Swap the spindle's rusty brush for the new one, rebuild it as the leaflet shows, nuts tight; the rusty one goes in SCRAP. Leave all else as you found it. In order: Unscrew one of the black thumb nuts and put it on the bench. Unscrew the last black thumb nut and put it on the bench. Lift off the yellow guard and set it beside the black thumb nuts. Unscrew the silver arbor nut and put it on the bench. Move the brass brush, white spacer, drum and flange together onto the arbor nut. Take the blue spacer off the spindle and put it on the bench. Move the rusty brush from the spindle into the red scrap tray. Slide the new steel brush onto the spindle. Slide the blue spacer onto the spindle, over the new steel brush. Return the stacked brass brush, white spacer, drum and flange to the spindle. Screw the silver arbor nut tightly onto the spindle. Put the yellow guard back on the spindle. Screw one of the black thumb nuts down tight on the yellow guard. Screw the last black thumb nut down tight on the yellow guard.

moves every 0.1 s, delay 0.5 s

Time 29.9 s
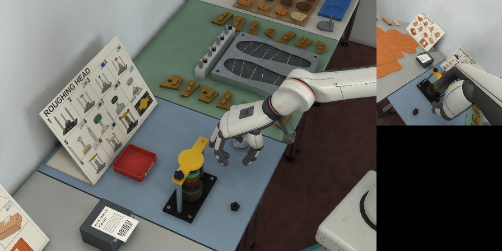C547 R534774474500600499402500519036t521538676i534595678m509595678r486557594l469555584e666684457

R473501497501533499500
R471502497501537499500
R470503497501538500500
R471504497500538500500
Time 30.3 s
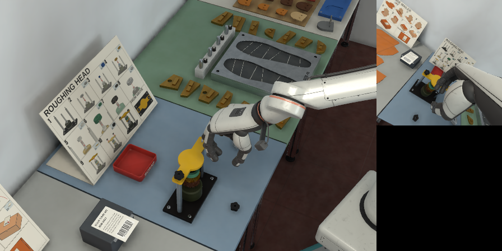C547 R526772473500600499413501550036t521538676i534595678m509595678r486557594l469555584e658683460

R473506497500536499500
R475508497500535498500
R477511497500535499500
R480513498499533499500
